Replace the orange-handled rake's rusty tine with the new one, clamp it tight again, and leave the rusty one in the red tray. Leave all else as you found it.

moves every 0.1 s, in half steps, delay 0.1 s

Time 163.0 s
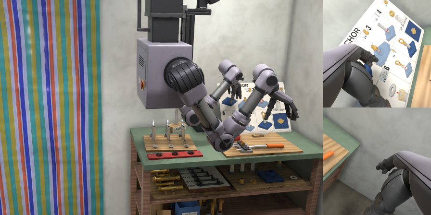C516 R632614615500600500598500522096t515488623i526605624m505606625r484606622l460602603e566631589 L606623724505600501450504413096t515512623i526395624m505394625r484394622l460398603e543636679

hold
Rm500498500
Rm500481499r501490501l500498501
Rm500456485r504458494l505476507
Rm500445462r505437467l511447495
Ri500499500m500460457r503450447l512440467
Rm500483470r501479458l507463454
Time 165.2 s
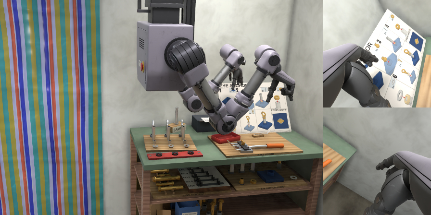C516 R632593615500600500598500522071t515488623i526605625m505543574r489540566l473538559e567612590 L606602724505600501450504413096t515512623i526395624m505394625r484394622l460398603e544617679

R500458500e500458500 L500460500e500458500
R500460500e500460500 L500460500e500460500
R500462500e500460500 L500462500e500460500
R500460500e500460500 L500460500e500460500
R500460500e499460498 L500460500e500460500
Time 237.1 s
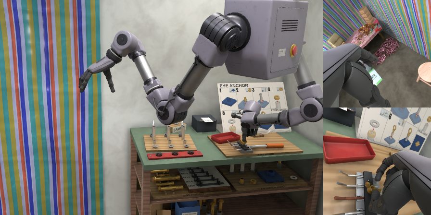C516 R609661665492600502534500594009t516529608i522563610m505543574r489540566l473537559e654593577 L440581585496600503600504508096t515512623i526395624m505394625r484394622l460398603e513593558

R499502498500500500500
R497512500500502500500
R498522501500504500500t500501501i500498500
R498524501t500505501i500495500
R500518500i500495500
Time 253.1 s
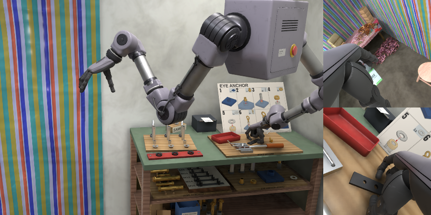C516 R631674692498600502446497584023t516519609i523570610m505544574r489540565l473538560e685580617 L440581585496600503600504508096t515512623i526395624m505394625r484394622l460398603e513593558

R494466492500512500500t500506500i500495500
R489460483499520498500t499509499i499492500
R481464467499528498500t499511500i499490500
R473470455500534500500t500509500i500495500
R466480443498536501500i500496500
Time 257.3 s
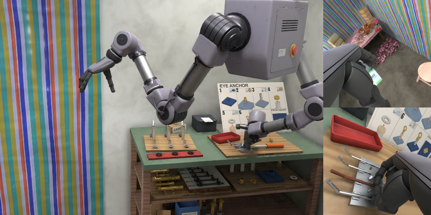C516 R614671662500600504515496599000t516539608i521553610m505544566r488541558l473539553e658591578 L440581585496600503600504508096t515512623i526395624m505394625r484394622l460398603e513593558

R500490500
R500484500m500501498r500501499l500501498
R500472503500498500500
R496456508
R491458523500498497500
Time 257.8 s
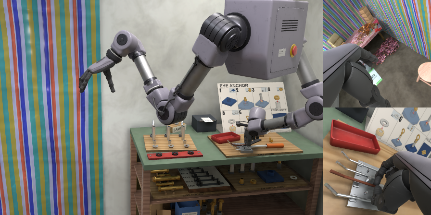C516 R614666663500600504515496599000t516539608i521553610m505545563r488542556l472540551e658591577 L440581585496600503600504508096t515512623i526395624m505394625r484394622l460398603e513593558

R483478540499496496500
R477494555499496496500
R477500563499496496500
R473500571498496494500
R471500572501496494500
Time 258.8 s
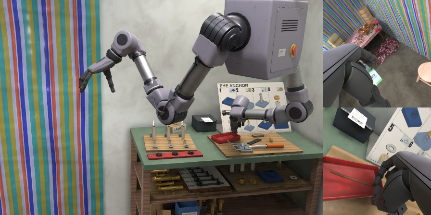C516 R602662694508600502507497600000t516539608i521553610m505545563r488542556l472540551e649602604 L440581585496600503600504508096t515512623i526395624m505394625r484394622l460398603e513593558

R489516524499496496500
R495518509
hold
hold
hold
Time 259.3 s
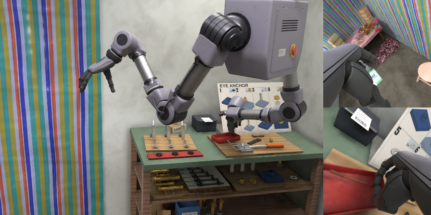C516 R600665698510599502505498600000t516539608i521553610m505545563r488542556l472540551e645603610 L440581585496600503600504508096t515512623i526395624m505394625r484394622l460398603e513593558

hold
R500514500
R500524500
R500526500
R500520500
R500514500
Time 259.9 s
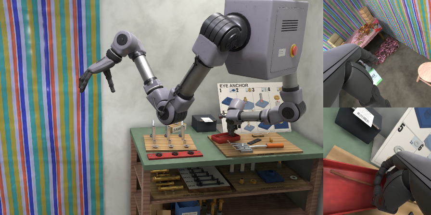C516 R600669698510599502505498600000t516539608i521553610m505545563r488542556l472540551e644603610 L440581585496600503600504508096t515512623i526395624m505394625r484394622l460398603e513593558

R500508500t501504498i500495497r500501500
R500504500t500501499i500498499
Rt500499500i500501500r500499500
Rr500499500
Rt500499500i500502500
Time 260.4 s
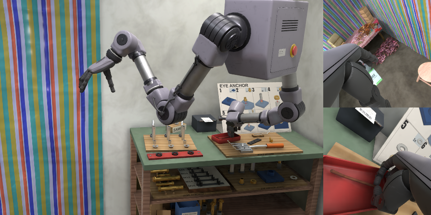C516 R600671698510600502505497600000t515539608i521553610m505545563r488543556l472540551e643604610 L440581585496600503600504508096t515512623i526395624m505394625r484394622l460398603e513593558

Rt500498500i500502500m500500501
Rt500497500i500503500m500499505r500499504l500499504
Ri500503500
Ri500503500l500499503
Ri500503501
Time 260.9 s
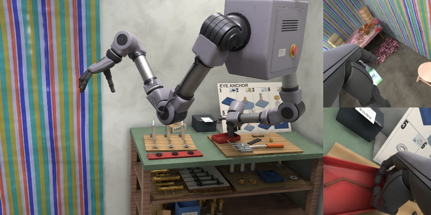C516 R600671698510600502505497600000t516538608i522555609m505544567r488541559l473539554e643604610 L440581585496600503600504508096t515512623i526395624m505394625r484394622l460398603e513593558

Rt499497501i500504501
Rt499496501
hold
Ri500504502
Rt499495502
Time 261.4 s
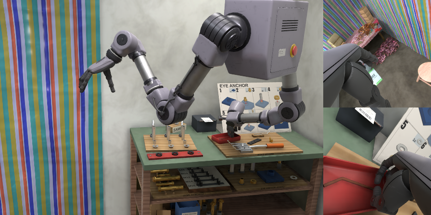C516 R600671698510600502505497600000t516537607i522556609m505544568r489541560l473539555e643604610 L440581585496600503600504508096t515512623i526395624m505394625r484394622l460398603e513593558

hold
R500496500i500504502
R500490500t499495502
R500482500i500504502
R500474500t499496501i500503501
R500466500t500501499i500499499m500500502r500500503l500499502
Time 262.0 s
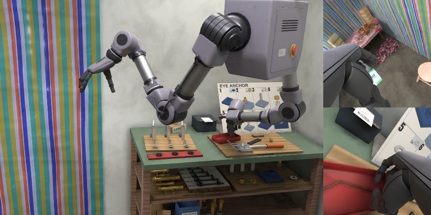C516 R600668698510600502505497600004t515533609i522561611m505544568r489541560l473539555e644603610 L440581585496600503600504508096t515512623i526395624m505394625r484394622l460398603e513593558

R500464500500494500500i500498499m500500504r500499504l500499503
R500476500500468500500t501503499i500497499m500500505r500499504l500499504
R502492499502438499500r500500503
R504500499500416500500t500501500m500500502r500500502
R502500499500406500500m500500501l500500501
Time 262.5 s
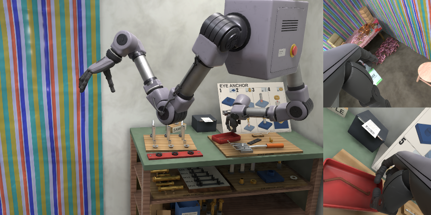C516 R600662698509599505475497597001t516535608i522558610m505544573r489540565l473537559e652601610 L440581585496600503600503508096t515512623i526395624m505394625r484394622l460398603e513593558

R501498502500402500500
R500500500498402501500
R501498502500400503500
R503498500500402503500
R503500500498402501500
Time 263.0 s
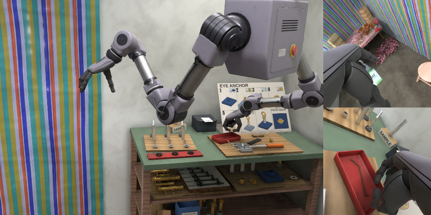C516 R600662698502599511409498541001t515535608i522558610m505544574r489540566l473537559e672590626 L440581585496600503600503508096t515512623i526395624m505394625r484394622l460398603e513593558

R501500502498402501500
R500496503498404501500
R500496503498404501500
R500496503497416503500
R501498502496432501500
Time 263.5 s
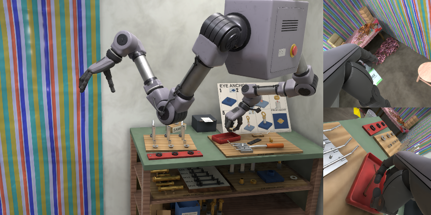C516 R600662698493599509410498456001t515535608i522558610m505544574r489540566l473537560e670583647 L440581585496600503600504508096t515512623i526395624m505394625r484394622l460398603e513593558

R511500504496448498500
R520500509496458495500
R541500515498462494500
R556498521498464494500
R571498524498464494500
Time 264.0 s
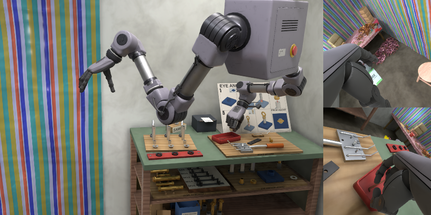C516 R606662700492600503438498422001t515535608i522558610m505544574r489540566l473537560e660585655 L440581585496600503600504508096t515512623i526395624m505394625r484394622l460398603e513593558

R577500528498464494500
R582504528499462493500
R580506528501464494500
R573508526501464494500
R563510523499464493500
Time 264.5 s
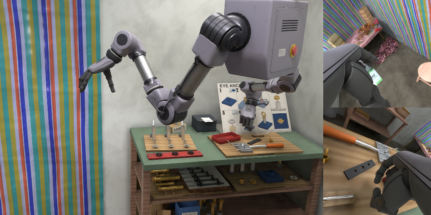C516 R627663708496600501467499406001t515535608i522558610m505544574r489540566l473537560e655583661 L440581585496600503600504508096t515512623i526395624m505394625r484394622l460398603e513593558

R547514516499466493500
R530516509502470493500
R514512504502482496500
hold
hold
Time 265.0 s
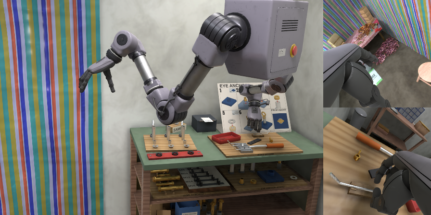C516 R637666711499600500491500400001t515535608i522558610m505544574r489540566l473537560e647584665 L440581585496600503600504508096t515512623i526395624m505394625r484394622l460398603e513593558

hold
R497516503
R495528504
R496526501
R500518500
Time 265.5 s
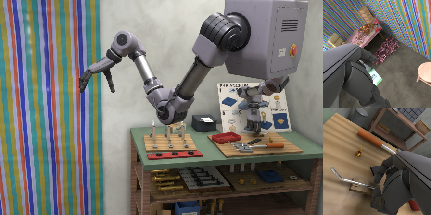C516 R636669711500600500491500400001t515535608i522558610m505544574r489540566l473537560e642584666 L440581585496600503600504508096t515512623i526395624m505394625r484394622l460398603e513593558

R500510503
R498506504
R498502507
R499502506
hold
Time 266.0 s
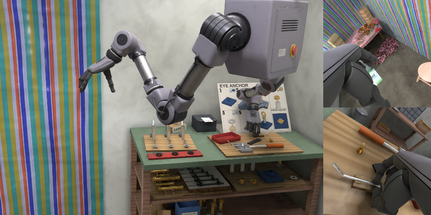C516 R636671712500600500491500400001t515535608i522558610m505544574r489540566l473537560e637584668 L440581585496600503600504508096t515512623i526395624m505394625r484394622l460398603e513593558

hold
R500502497
R502502493
R502502493
Ri500501500
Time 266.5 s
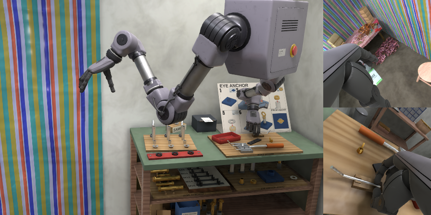C516 R636671712500600500491500400001t515535608i522557609m505544574r489540566l473537560e637584668 L440581585496600503600504508096t515512623i526395624m505394625r484394622l460398603e513593558

hold
R500502497t500501500i500499500
Rt500504500i499495500
hold
Rt500504500i499495500
Rt500503500i499496500
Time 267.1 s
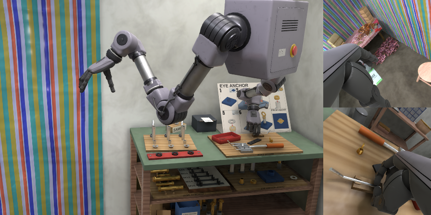C516 R636671711500600500491500400000t515538608i521554609m505544574r489540566l473537560e638584667 L440581585496600503600504508096t515512623i526395624m505394625r484394622l460398603e513593558

Rt500503500i500501500
Rt501500499i500498499
Rt501502498i500496497m500500498r500500498l500500498
Rm500500497r500500497
R500502500t501503499i500495498m500500497r500500497l500500497
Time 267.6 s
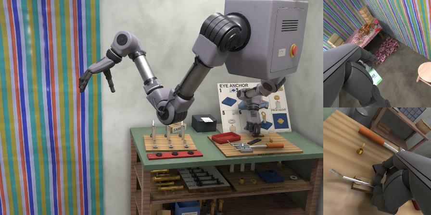C516 R636671711500600500491500400000t515539607i521553609m505544573r489540565l473537558e638584667 L440581585496600503600504508096t515512623i526395624m505394625r484394622l460398603e513593558

Rt501504499m500500497r500500497
Rt501505498i500494497m500500497r500500497l500500498
Rm500500497r500500497l500500498
Rm500500497r500501497l500500498
Rm500500497r500501497l500500498
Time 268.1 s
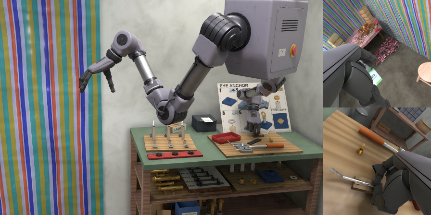C516 R636671711500600500491500400000t515539607i521553609m505544568r489540560l473537555e638584667 L440581585496600503600504508096t515512623i526395624m505394625r484394622l460398603e513593558

hold
R500498500m500500497r500501498l500501498
R500494500
R500486500
R498480501500502500500m500501499r500501499l500501499
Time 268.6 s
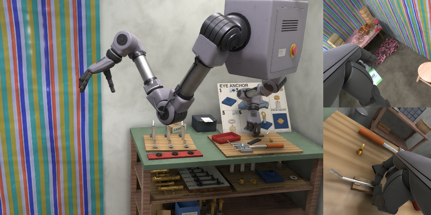C516 R636671711500600500491500400000t515539608i521553609m505544564r488542556l473538552e639584667 L440581585496600503600504508096t515512623i526395624m505394625r484394622l460398603e513593558

R498476494500512500500
R492476484500522500500
R488478466500530500500
R479480452501538502500l500501499
R473484439500540503500
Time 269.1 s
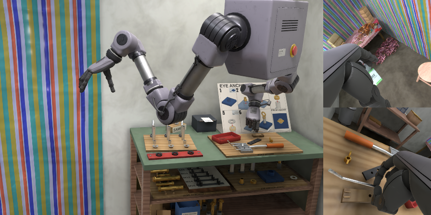C516 R634665706501600501473501404000t515539608i521552609m505545563r488543556l472539551e653583662 L440581585496600503600503508096t515512623i526395624m505394625r484394622l460398603e513593558

R469488430498540501500
R464492421498540501500
R462494415498540501500
R462496412500540503500
R462498415500540503500
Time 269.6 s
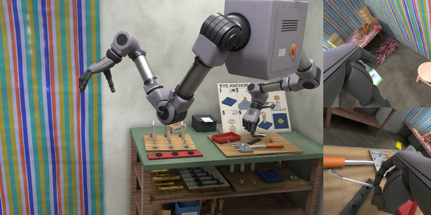C516 R625662687501600501441501419000t515539608i521552609m505545563r488543556l472540551e675576652 L440581585496600503600503508096t515512623i526395624m505394625r484394622l460398603e513593558

R465500420500540503500
R466500424500540503500
R470500434498540501500
R473500445498540501500
R481502461500538503500
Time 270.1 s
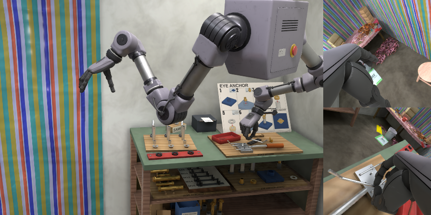C516 R616662667501600500416501446000t515539608i521552609m505545563r488543556l472540551e687570641 L440581585496600503600503508096t515512623i526395624m505394625r484394622l460398603e513593558

R490502475501542502500
R496502488500558500500
R499500496500574500500
R500500500500588500500
R500502500503600500500
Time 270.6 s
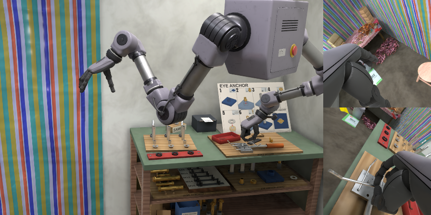C516 R614662662501600499400501496000t515539608i521552609m505545563r488543556l472540551e692569628 L440581585496600503600503508096t515512623i526395624m505394625r484394622l460398603e513593558

R499502498503606500500
R500500497502604499500
R500500500502604499500
R500502500502604499500
R500502500502608499500
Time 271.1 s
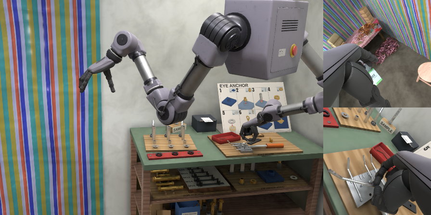C516 R614662662500600498439501579000t515539608i521552609m505545563r488543556l472540551e683579594 L440581585496600503600504508096t515512623i526395624m505394625r484394622l460398603e513593558

R498502501503604497500
R498502501503588497500
R498504501502570499500
R501518502500540497500
R500532500
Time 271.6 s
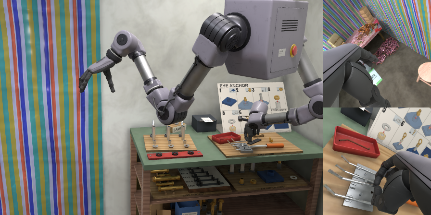C516 R614663662499600500512500599000t515539608i521552609m505545563r488543556l472540551e661589577 L440581585496600503600504508096t515512623i526395624m505394625r484394622l460398603e513593558

R502526499
R500508500500500500500
hold
hold
R500506500507506489500
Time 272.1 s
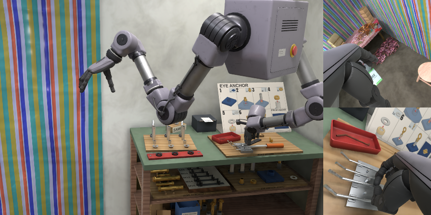C516 R614667662500600500515500599000t515539608i521552609m505545563r488543556l472540551e659591578 L440581585496600503600504508096t515512623i526395624m505394625r484394622l460398603e513593558

R497512500513510481500
R493512498510508487500
R497510500
R501510502
R500508500
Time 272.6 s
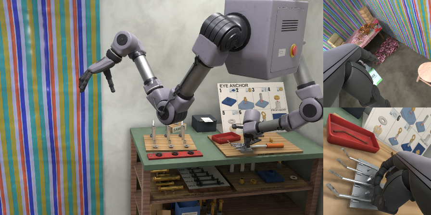C516 R614669662509599506520493598000t515539608i521552609m505545563r488543556l472540551e653593577 L440581585496600503600504508096t515512623i526395624m505394625r484394622l460398603e513593558

R500504500
R500502500
R500502500
hold
hold
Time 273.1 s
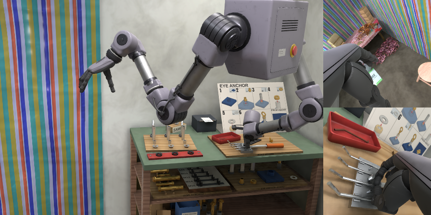C516 R614670662509599505519493598000t515539608i521552609m505545563r488543556l472540551e653593577 L440581585496600503600504508096t515512623i526395624m505394625r484394622l460398603e513593558

R502500499
R502500499499502498500
hold
R500502500i499493496
hold
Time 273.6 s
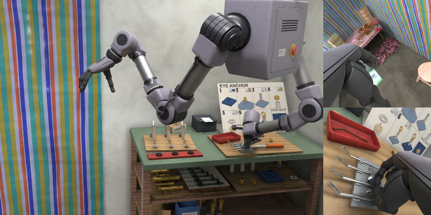C516 R614670662510599505520493598000t515539608i521552609m505545563r488543556l472540551e652593577 L440581585496600503600504508096t515512623i526395624m505394625r484394622l460398603e513593558

R501504502502498499500
hold
hold
hold
R500502500499502498500t501504499i500494496
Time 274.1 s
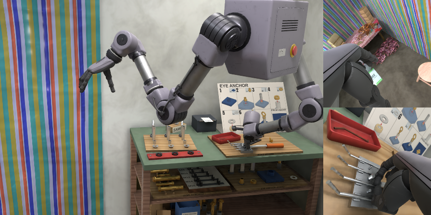C516 R614671662510599506519493598000t515539607i521552609m505545563r488543556l472540551e653593577 L440581585496600503600504508096t515512623i526395624m505394625r484394622l460398603e513593558

R500502500499506498500t500503500i499495497
R499500498500506497500t500502500i500496497l500500501
R499500498500506497500t501501500i500497498r500500501
Rt501500500i500499499r500500501l500499500
Ri500500499r500500499l500500499
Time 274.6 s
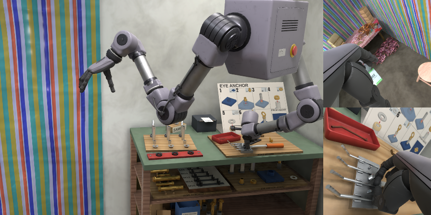C516 R614671662512599505524493597000t515539608i521552610m505545563r488543556l472540551e651594577 L440581585496600503600504508096t515512623i526395624m505394625r484394622l460398603e513593558

Rt500499500i500501500r500500499
Ri500501500
Rt500498500i500501500
Rt500497500i500502500
Rt500496500
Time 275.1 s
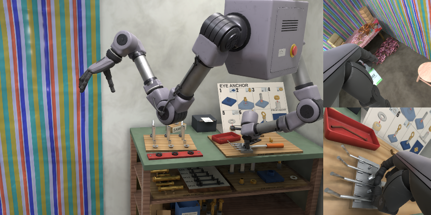C516 R614671662512599505524493597000t515538608i521554610m505545563r488543555l472540550e651594577 L440581585496600503600504508096t515512623i526395624m505394625r484394622l460398603e513593558

hold
hold
hold
R500498500
R500496500
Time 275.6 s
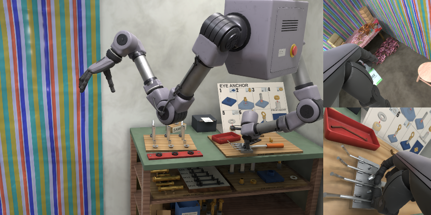C516 R614671662512599505524493597000t515535607i522555610m505545563r488543555l472540550e650594577 L440581585496600503600504508096t515512623i526395624m505394625r484394622l460398603e513593558

R502492499i500501500m500500502r500499502l500499502
R502486499t500501501i500502500m500499506r500499505l500499504
R500480500t501501501r500497506l501498506
R500478500m500500506r500498506l500498505
R500486500m500500506r500499505l500499504
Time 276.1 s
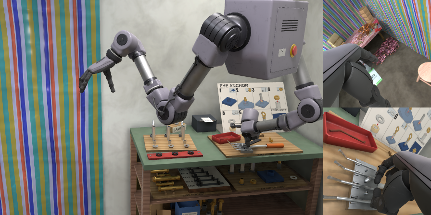C516 R614667662512599505524492597000t515535609i522557610m505544568r489540561l473538555e651594576 L440581585496600503600504508096t515512623i526395624m505394625r484394622l460398603e513593558

Rr500500504l500500503
hold
Rm500500501
R501500502500498500500t500499500i500502500
R505494506501490502500t500495500i501505500
R509488514500482503500t500492500i501508500
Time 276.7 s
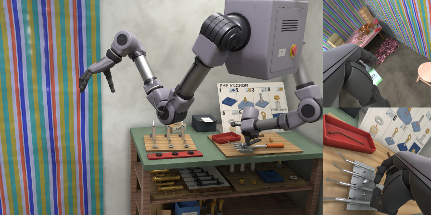C516 R614666662512599505523493597001t516535609i522558610m505544574r489540566l473538559e651593576 L440581585496600503600504508096t515512623i526395624m505394625r484394622l460398603e513593558

R517486524500474503500t500490500i501510500
R521488535499468506500t500491501i501508500
R528490544499466506500t500495500
R531492550498466504500
R532496554498466504500t500499499
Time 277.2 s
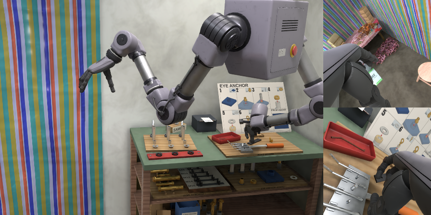C516 R619663670507600507499493600019t516523609i523570610m505544574r489540566l473538559e666589584 L440581585496600503600503508096t515512623i526395624m505394625r484394622l460398603e513593558

R534500557498468504500
R536504556497468505500
R532508552497468505500
R528514547498466504500
R523518538497466503500
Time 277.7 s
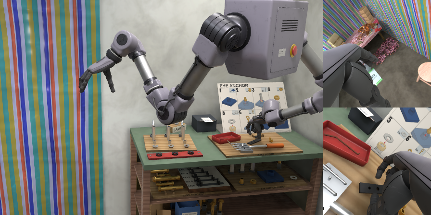C516 R627664684501600505469495595020t515522608i523570610m505544574r489540566l473538559e686579608 L440581585496600503600503508096t515512623i526395624m505394625r484394622l460398603e513593558

R518524529497470503500
R512524521497474503500
R505516509498484501500
hold
hold
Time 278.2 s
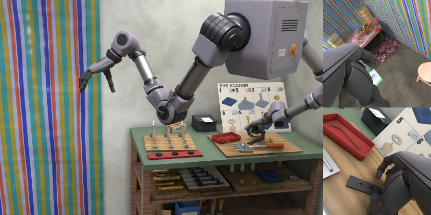C516 R631669691498600503447496584020t515522608i523570610m505544574r489540566l473538559e689576619 L440581585496600503600504508096t515512623i526395624m505394625r484394622l460398603e513593558

hold
R497512500500498500500
R497524500
R496526498500498500500
R499520498
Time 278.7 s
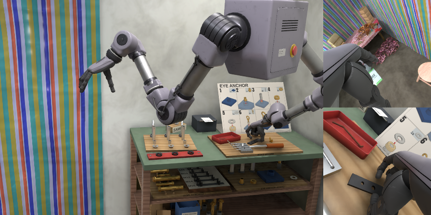C516 R631672691498600503445496584020t515522608i523570610m505544574r489540566l473538559e687578618 L440581585496600503600504508096t515512623i526395624m505394625r484394622l460398603e513593558

R500512500
R500508500
hold
Rt500500501
hold
Rt500501501i500498500
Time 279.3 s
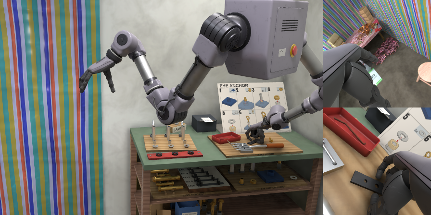C516 R631674691498600503445497583020t515522608i523570610m505544574r489540566l473538559e685580617 L440581585496600503600504508096t515512623i526395624m505394625r484394622l460398603e513593558

Rt500505501i500495500
hold
Ri500495500
R500502503501500502500i500495500
Ri500500499
Rt500503500i500502500
